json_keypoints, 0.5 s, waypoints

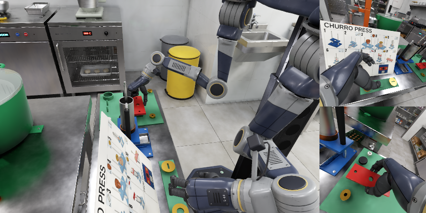R 472 -243 60, -1 26 -97, 100 3 0, 50, tips 15 12 124, 24 77 125, 6 77 125, -10 40 60, -21 39 54. L 387 286 192, 7 -74 -67, -100 -9 0, 59, tips 15 -9 124, 23 -84 125, 6 -84 125, -10 -41 66, -21 -39 60. Base. Camera 532 580 643, -17 -79 -59, -98 18 4
{"right": {"points": [473.0, -274.3, 175.7, 436.8, -244.3, 59.9, 506.9, -242.0, 59.8], "thumb": [14.8, 11.5, 124.4], "index": [24.0, 76.6, 125.1], "middle": [5.9, 76.7, 125.1], "ring": [-9.6, 40.0, 59.6], "little": [-21.0, 39.4, 54.0]}, "left": {"points": [378.2, 375.0, 271.8, 347.1, 282.3, 191.7, 426.2, 289.8, 191.6], "thumb": [14.6, -9.3, 124.3], "index": [23.3, -83.8, 125.1], "middle": [6.2, -83.7, 125.3], "ring": [-9.9, -40.6, 65.6], "little": [-21.5, -38.6, 59.5]}, "base": [0.0, 0.0, 0.000]}

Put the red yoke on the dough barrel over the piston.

{"right": {"points": [470.1, -263.5, 218.5, 440.9, -233.2, 102.7, 496.5, -231.3, 102.6], "thumb": [17.0, 41.7, 118.2], "index": [22.6, 61.2, 122.1], "middle": [5.3, 61.5, 120.9], "ring": [-9.5, 41.0, 56.7], "little": [-21.1, 40.6, 51.2]}, "left": {"points": [378.3, 375.1, 271.7, 347.2, 282.5, 191.6, 426.0, 290.0, 191.5], "thumb": [14.7, -8.5, 124.3], "index": [24.2, -82.9, 125.2], "middle": [6.2, -84.5, 125.1], "ring": [-9.9, -40.7, 65.1], "little": [-21.3, -38.6, 59.6]}, "base": [-0.2, 0.3, 0.000]}
